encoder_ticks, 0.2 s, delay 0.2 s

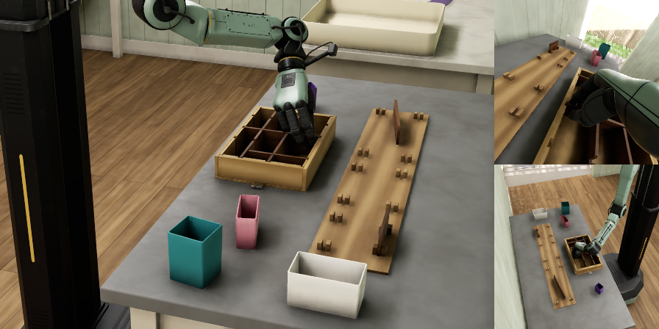R joints -36 7 72 -41 -96 141, 493 95 43, 32 -10 -94, -12 -99 7, 4, tips 19 44 149, 31 67 150, 9 68 150, -14 51 67. Torso joints 835. Base. Camera 681 -1555 748, -18 89 -42, 98 21 2
1640,2127,2870,1576,951,3648,4,19,44,149,31,67,150,9,68,150,-14,51,67,835,0,0,2048

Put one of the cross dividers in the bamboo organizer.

1640,2127,2870,1576,950,3647,20,19,37,149,31,75,150,9,75,150,-14,48,75,835,0,0,2048
